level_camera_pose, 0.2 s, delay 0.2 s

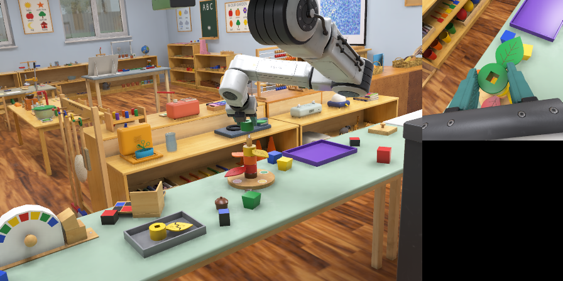R 99 344 1382, 21 67 71, 96 0 -28, 44. Base. Camera 1368, -2 28 96, 100 7 0
R525586596521567571596500472044 B500500500

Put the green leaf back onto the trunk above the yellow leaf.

R526589596522567571595500470034
